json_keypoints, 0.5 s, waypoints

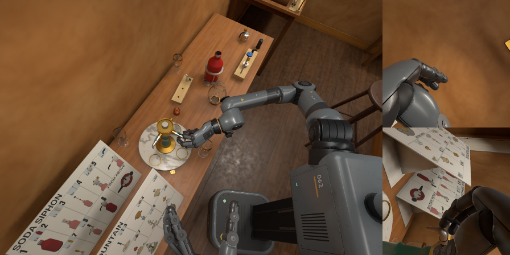R 521 -259 221, 79 -25 -56, 39 91 14, 27, tips 16 25 124, 25 69 125, 6 69 125, -13 42 61. L 477 54 616, 20 -98 7, -98 -20 -2, 96, tips 17 13 122, 29 -106 123, 6 -107 125, -18 -107 121. Base. Camera 537 83 1012, -5 -44 -90, -99 -10 10
{"right": {"points": [426.5, -229.5, 287.8, 512.3, -280.7, 217.3, 530.4, -238.2, 223.9], "thumb": [16.4, 25.4, 123.5], "index": [25.5, 68.6, 125.1], "middle": [5.6, 68.6, 124.9], "ring": [-13.4, 41.8, 60.6]}, "left": {"points": [453.7, 171.2, 608.3, 420.6, 42.3, 615.3, 534.2, 65.4, 617.2], "thumb": [16.9, 12.6, 122.0], "index": [29.1, -106.0, 123.5], "middle": [5.6, -106.9, 124.6], "ring": [-18.0, -107.0, 121.0]}, "base": [0.0, 0.0, 0.000]}

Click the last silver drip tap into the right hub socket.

{"right": {"points": [379.2, -212.9, 308.0, 464.5, -264.3, 236.8, 483.5, -220.1, 244.2], "thumb": [16.4, 24.2, 123.5], "index": [25.9, 69.5, 124.3], "middle": [5.6, 69.4, 124.9], "ring": [-13.2, 40.0, 66.6]}, "left": {"points": [452.9, 171.7, 608.6, 419.8, 42.8, 615.7, 533.5, 65.9, 617.6]}, "base": [0.1, 0.0, 0.001]}
